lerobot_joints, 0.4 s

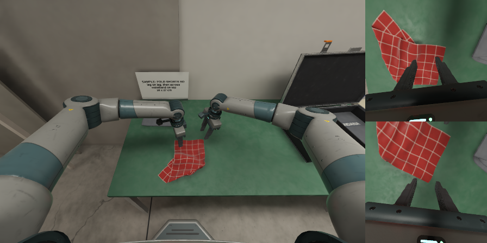R joints 68 30 -90 84 -103 69 -54, 645 -135 111, 1 16 -99, 95 30 6, 52. L joints 73 18 -100 90 72 -73 4, 588 21 116, 2 -4 -100, 95 31 1, 52. Torso joints 885. Base. Head 0 49. Camera 136 0 807, 66 0 -75, 0 -100 0
{"right_j1.pos": 67.8, "right_j2.pos": 30.2, "right_j3.pos": -89.9, "right_j4.pos": 83.8, "right_j5.pos": -103.4, "right_j6.pos": 69.2, "right_j7.pos": -53.8, "right_grip.pos": 41, "left_j1.pos": 72.6, "left_j2.pos": 17.6, "left_j3.pos": -99.6, "left_j4.pos": 89.8, "left_j5.pos": 71.9, "left_j6.pos": -72.9, "left_j7.pos": 4.2, "left_grip.pos": 41, "t1.pos": 885.2, "forward.pos": 0.0, "left.pos": 0.0, "turn_left.pos": 0.0, "pan.pos": 0.0, "tilt.pos": 48.7}

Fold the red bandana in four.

{"right_j1.pos": 66.7, "right_j2.pos": 28.9, "right_j3.pos": -89.2, "right_j4.pos": 82.1, "right_j5.pos": -104.2, "right_j6.pos": 70.2, "right_j7.pos": -39.6, "right_grip.pos": 43, "left_j1.pos": 73.6, "left_j2.pos": 14.2, "left_j3.pos": -101.3, "left_j4.pos": 77.9, "left_j5.pos": 76.5, "left_j6.pos": -71.4, "left_j7.pos": -19.2, "left_grip.pos": 43, "t1.pos": 884.4, "forward.pos": 0.1, "left.pos": -0.1, "turn_left.pos": 0.0, "pan.pos": 0.0, "tilt.pos": 48.6}
